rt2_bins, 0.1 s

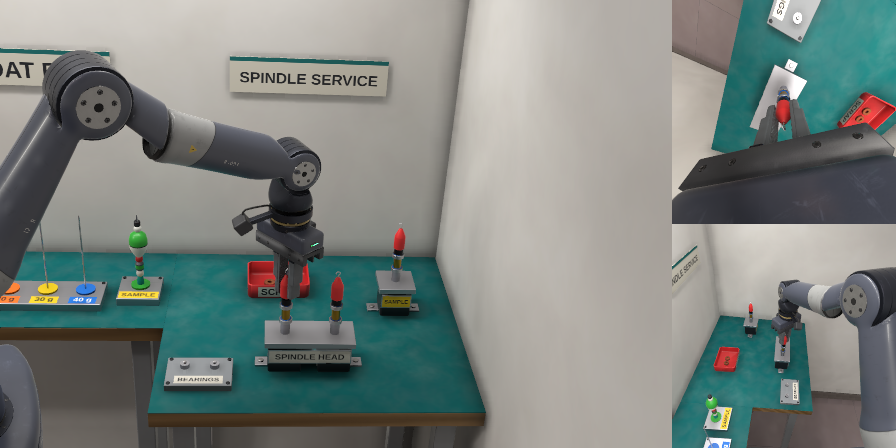R 584 81 154, -1 0 -100, -42 91 0, 19. Base. Camera 186 -1042 921, 34 81 -48, 93 -36 6

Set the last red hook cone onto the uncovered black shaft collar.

0 128 128 128 128 128 127 255 128 128 128
